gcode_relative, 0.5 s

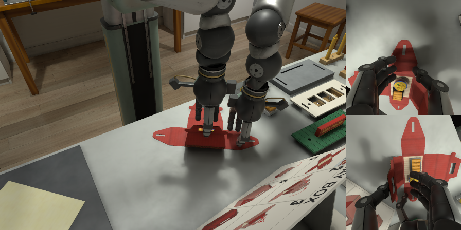R 529 -68 101, -1 0 -100, -81 59 1, 37, tips 0 -32 145, 23 23 147, 0 22 147, -23 22 146. L 558 29 34, -8 -4 -100, 81 -59 -4, 34, tips 0 29 146, 23 -25 147, 0 -23 147, -23 -23 147. Base. Camera 921 -387 577, -65 36 -67, 51 86 -2

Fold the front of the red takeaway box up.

T1 G91 G1 X-1.4 Y-20.1 Z39.0 A-0.5 B-0.7 C0.0 S33.9
T1 M100 (thumb) 0.0 3.7 -0.2
T2 G91 G1 X-82.6 Y25.7 Z42.2 A-1.8 B-8.4 C0.4 S30.1
T2 M100 (thumb) 0.0 -5.0 -0.7
T2 M100 (index) 0.0 1.4 -0.2
